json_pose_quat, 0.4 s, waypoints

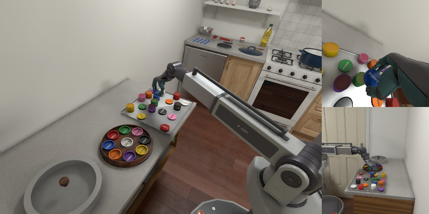R 602 -529 972, 0 1 -100, 69 -73 -1, 47, tips 15 14 122, 24 76 123, 6 76 123, -8 29 66, -17 31 57. Camera 508 419 1565, 5 -80 -60, -99 -13 9
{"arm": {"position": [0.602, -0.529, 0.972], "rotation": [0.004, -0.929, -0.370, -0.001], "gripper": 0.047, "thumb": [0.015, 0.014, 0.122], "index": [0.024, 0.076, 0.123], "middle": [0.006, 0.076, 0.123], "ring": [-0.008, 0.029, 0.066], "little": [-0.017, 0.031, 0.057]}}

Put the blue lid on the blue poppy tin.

{"arm": {"position": [0.613, -0.590, 0.951], "rotation": [0.001, -0.974, -0.226, 0.001], "gripper": 0.032, "thumb": [0.017, 0.040, 0.116], "index": [0.023, 0.063, 0.121], "middle": [0.006, 0.062, 0.119], "ring": [-0.008, 0.029, 0.063], "little": [-0.016, 0.031, 0.057]}}
